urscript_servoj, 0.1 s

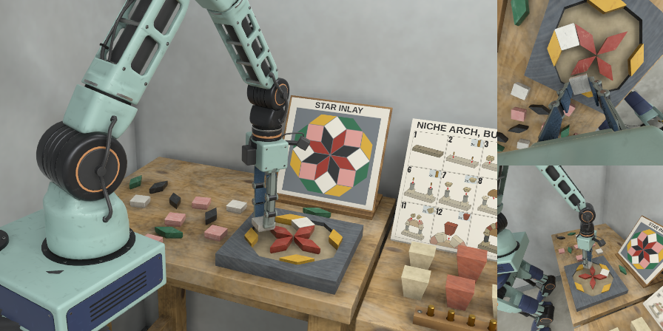R joints 14 29 6 115 -5 35 28, 461 -73 76, 0 0 -100, -56 -83 0, 40. Torso joints 329. Base. Camera -520 -667 652, 78 51 -37, 55 -83 2
servoj([0.2528, 0.5133, 0.1010, 2.0117, -0.0836, 0.6190, 0.4926])
rq_move(181)
set_torso([0.329])
set_base([0.000, 0.000, 0.0000])

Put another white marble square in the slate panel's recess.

servoj([0.2510, 0.5253, 0.0988, 2.0131, -0.0852, 0.6057, 0.4939])
rq_move(187)
